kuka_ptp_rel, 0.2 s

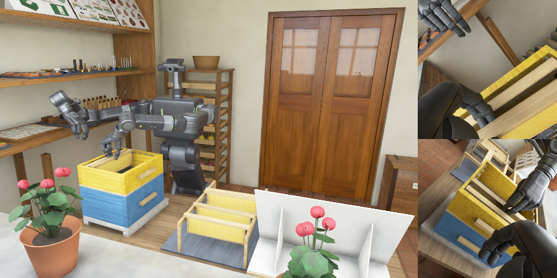R joints 75 51 -41 75 104 -105 -57, 478 -330 360, 0 0 -100, 9 100 0, 27, tips 15 25 124, 24 68 126, 6 68 126, -10 40 66, -21 39 60. L joints 91 5 -81 52 116 -71 -50, 535 -89 303, -1 -4 -100, 7 100 -5, 16, tips 15 -31 124, 23 -62 125, 7 -62 125, -10 -43 56, -22 -42 51. Torso joints 382. Base. Camera 1663 798 785, -91 -32 -27, -34 94 1

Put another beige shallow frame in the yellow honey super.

L: PTP_REL {A1 -0.05, A2 0.06, A3 -0.01, A4 0.10, A5 -0.03, A6 0.04, A7 0.02}
L: GRIP(1.3)
L: SET_thumb({thumb_x -1.0, thumb_y 5.3, thumb_z 2.7})
L: SET_index({index_x 0.8, index_y -2.6, index_z 1.2})
L: SET_middle({middle_x 0.7, middle_y -2.8, middle_z 1.9})
